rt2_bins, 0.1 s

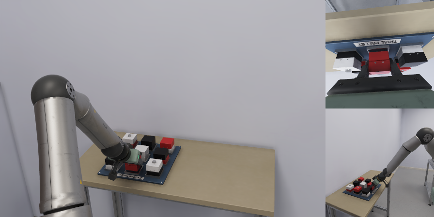R 661 128 48, 69 -1 -72, 1 100 0, 50. Base. Camera -368 -335 775, 87 28 -41, 29 -96 -4

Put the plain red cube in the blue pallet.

0 128 128 126 129 128 129 168 128 128 128
